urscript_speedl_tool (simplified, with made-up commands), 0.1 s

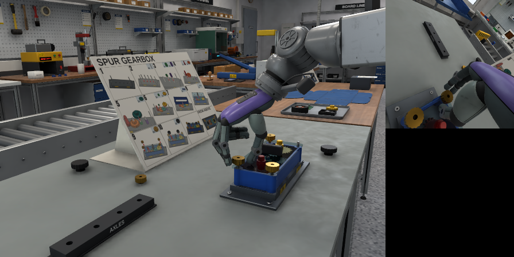R 86 213 588, 1 100 1, -100 1 -1, 29, tips 14 25 122, 24 69 123, 6 70 123, -9 31 78, -18 32 70. Base. Camera 1137, -1 25 97, 100 2 0

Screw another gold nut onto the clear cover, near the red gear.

speedl(in_tool([-0.011, 0.002, -0.002, 0.06, -0.02, -1.95]), a=5)
rq_move(175)
set_thumb([0.000, 0.000, 0.000])
set_index([0.000, 0.000, 0.000])
set_middle([0.000, 0.000, 0.000])
set_ring([0.000, 0.000, 0.000])
set_little([0.000, 0.000, 0.000])
set_base([0.000, 0.000, 0.00])
